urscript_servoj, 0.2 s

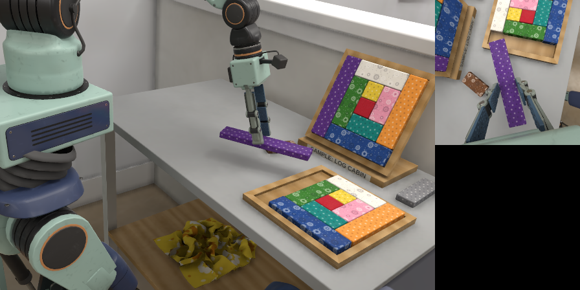R joints -31 61 -67 120 -105 -41 -4, 441 -227 92, 8 -28 -96, -97 -26 0, 43. Torso joints 383. Base. Camera -396 -717 521, 72 53 -44, 62 -78 8
servoj([-0.5394, 1.0717, -1.1709, 2.0859, -1.8395, -0.7155, -0.0673])
rq_move(175)
set_torso([0.383])
set_base([0.000, 0.000, 0.0000])

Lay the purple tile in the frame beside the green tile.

servoj([-0.3879, 0.9696, -1.0927, 2.1311, -1.7281, -0.6420, -0.5666])
rq_move(189)
set_base([0.000, 0.000, 0.0001])
